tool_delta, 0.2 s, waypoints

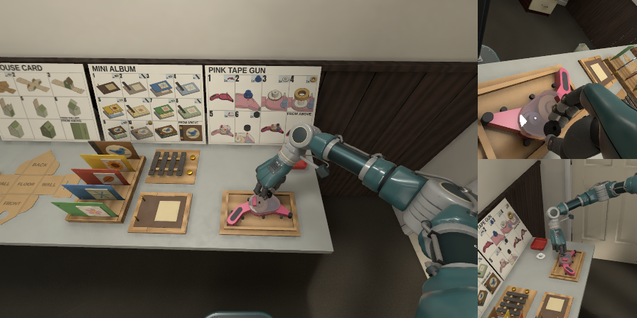R 96 631 354, -1 100 0, -87 -1 -49, 16, tips 14 32 124, 24 64 126, 5 62 125, -10 43 56, -22 42 51. Base. Head 0 52. Camera 684, 0 79 61, 100 0 0

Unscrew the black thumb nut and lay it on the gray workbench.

R499501500500501420486t502524491i497485495m500489495r500499500l500500500 B500500500
